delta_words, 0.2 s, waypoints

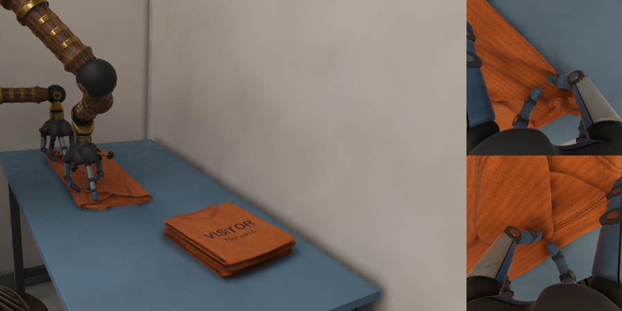R -517 665 1614, -2 100 3, -84 0 -54, 22, tips 0 -21 179, 144 0 160, 0 21 179, -146 0 157. L -719 662 1913, 3 100 -4, -84 0 -54, 22, tips 0 21 178, 146 0 157, 0 -21 179, -146 0 157. Base. Camera 1489, 2 30 96, 100 -7 0

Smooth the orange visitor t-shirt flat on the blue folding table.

R down 4 open 1t500500500i503500497m500500500r500500500 L right 0 close 1i500500500m500500500r500500500 B500500500
